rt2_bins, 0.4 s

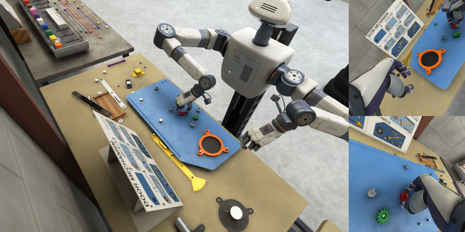R 456 -66 39, 1 1 -100, 86 -51 1, 13, tips 15 27 124, 15 65 125, 7 45 63, -10 43 56, -22 41 51. L 419 300 164, 0 0 -100, -91 42 0, 27, tips 15 -26 124, 24 -67 126, 6 -67 125, -10 -40 66, -21 -39 59. Base. Camera 946 403 826, -43 -47 -77, -78 62 6

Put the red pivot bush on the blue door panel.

0 128 128 128 128 128 128 182 127 119 128 128 138 128 128 127 133 129 125 131 127 128 131 128 128 128 128 128 128 185 128 128 128 128 128 128 128 128 128 128 128 128 128 128 128 128 128 128
